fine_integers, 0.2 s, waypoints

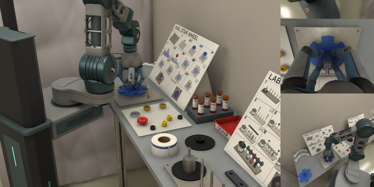R 348 -76 52, 0 0 -100, 96 29 0, 32, tips 0 -24 157, 25 0 157, 0 26 157, -26 0 157. Base. Camera -757 -1177 687, 66 63 -40, 68 -73 -4
34849,-7593,5206,-18686,-25224,8,3176,0,-2436,15652,2497,0,15718,0,2640,15693,-2555,0,15684,0,0,0

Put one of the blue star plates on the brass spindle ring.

34852,-7594,5265,-18802,-25148,-10,4647,0,-3396,15679,3544,0,15754,0,3576,15713,-3492,0,15705,21,0,8
